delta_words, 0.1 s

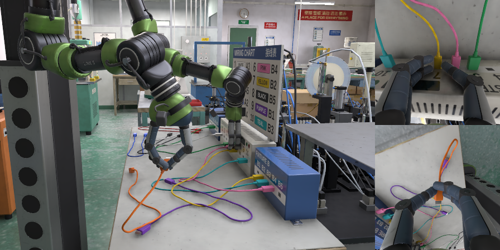R -45 229 654, -10 99 3, -99 -10 10, 0, tips 0 -9 143, 12 0 141, -12 16 148. L 162 312 1089, 0 100 -7, -2 7 100, 14, tips 0 16 144, 12 -16 146, -12 -15 146. Base. Camera 383, 0 22 98, 100 0 0

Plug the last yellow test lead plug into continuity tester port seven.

R right 3 down 14 away 80 tipaway 1 ccw 13 tipleft 1 close 1t500523486i500490495m500472487 L left 6 up 23 tipaway 0 close 1t500500500i500501499m500500500 B500500500
